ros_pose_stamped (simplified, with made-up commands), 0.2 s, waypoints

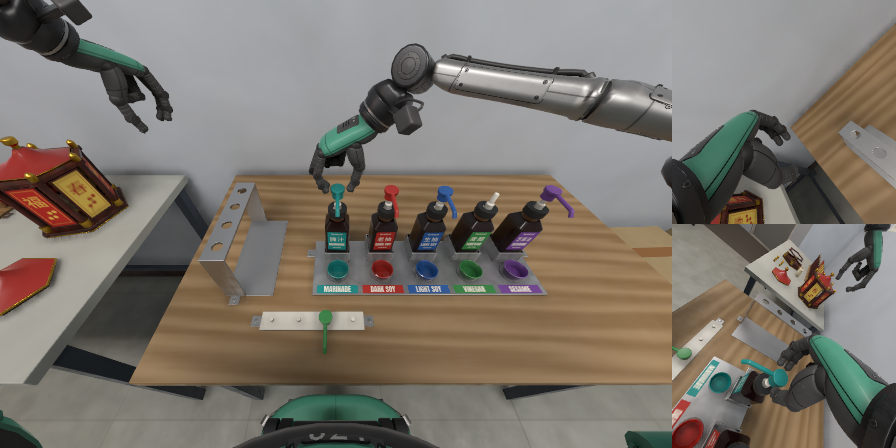R 492 -4 240, 1 1 -100, 6 100 1, 34, tips 15 22 125, 24 71 125, 6 71 125, -10 41 63, -21 39 57. L 585 366 334, 0 -1 -100, -98 21 0, 39, tips 15 -20 125, 24 -74 125, 6 -74 125, -10 -40 66, -21 -39 60. Base. Head 0 41. Camera 127 0 520, 68 0 -73, 0 -100 0
right_pose: {position: {x: 0.4918, y: -0.0045, z: 0.2405}, orientation: {x: 0.031, y: 0.999, z: 0.005, w: 0.004}}
right_gripper: {position: 0.0340}
right_thumb: {thumb_x: 0.0151, thumb_y: 0.0221, thumb_z: 0.1245}
right_index: {index_x: 0.0239, index_y: 0.0709, index_z: 0.1249}
right_middle: {middle_x: 0.0062, middle_y: 0.0712, middle_z: 0.1252}
right_ring: {ring_x: -0.0097, ring_y: 0.0409, ring_z: 0.0628}
right_little: {little_x: -0.0215, little_y: 0.0391, little_z: 0.0574}
left_pose: {position: {x: 0.5848, y: 0.3661, z: 0.3337}, orientation: {x: 0.627, y: -0.779, z: 0.003, w: 0.003}}
left_gripper: {position: 0.0392}
left_thumb: {thumb_x: 0.0147, thumb_y: -0.0198, thumb_z: 0.1245}
left_index: {index_x: 0.0242, index_y: -0.0742, index_z: 0.1251}
left_middle: {middle_x: 0.0065, middle_y: -0.0739, middle_z: 0.1252}
left_ring: {ring_x: -0.0099, ring_y: -0.0401, ring_z: 0.0661}
left_little: {little_x: -0.0213, little_y: -0.0390, little_z: 0.0596}
base: {forward: 0.0000, left: 0.0000, turn_left: 0.000}
head: {pan: -0.001, tilt: 0.723}

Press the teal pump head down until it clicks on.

right_pose: {position: {x: 0.4919, y: -0.0046, z: 0.2521}, orientation: {x: 0.031, y: 1.000, z: 0.000, w: -0.001}}
right_gripper: {position: 0.0337}
right_thumb: {thumb_x: 0.0153, thumb_y: 0.0221, thumb_z: 0.1246}
right_index: {index_x: 0.0239, index_y: 0.0710, index_z: 0.1249}
right_middle: {middle_x: 0.0062, middle_y: 0.0717, middle_z: 0.1252}
right_ring: {ring_x: -0.0097, ring_y: 0.0409, ring_z: 0.0644}
right_little: {little_x: -0.0214, little_y: 0.0391, little_z: 0.0590}
left_pose: {position: {x: 0.5848, y: 0.3661, z: 0.3330}, orientation: {x: 0.627, y: -0.779, z: 0.003, w: 0.003}}
left_thumb: {thumb_x: 0.0148, thumb_y: -0.0204, thumb_z: 0.1240}
left_index: {index_x: 0.0242, index_y: -0.0741, index_z: 0.1251}
left_ring: {ring_x: -0.0099, ring_y: -0.0401, ring_z: 0.0662}
left_little: {little_x: -0.0207, little_y: -0.0389, little_z: 0.0597}
base: {forward: 0.0001, left: -0.0001, turn_left: 0.000}
